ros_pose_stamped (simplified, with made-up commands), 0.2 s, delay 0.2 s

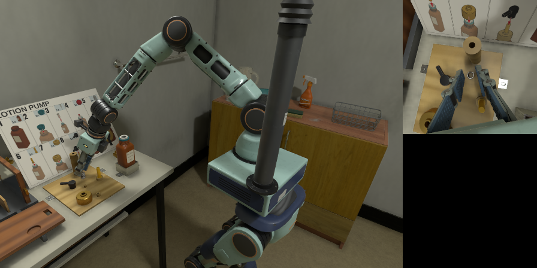R 537 391 54, 38 25 -89, 54 -84 0, 28. Camera -319 672 622, 59 -67 -45, -73 -68 4
pose: {position: {x: 0.5371, y: 0.3912, z: 0.0543}, orientation: {x: -0.933, y: -0.273, z: -0.224, w: 0.068}}
gripper: {position: 0.0280}

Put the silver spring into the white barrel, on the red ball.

pose: {position: {x: 0.5370, y: 0.3914, z: 0.0499}, orientation: {x: -0.933, y: -0.273, z: -0.223, w: 0.067}}
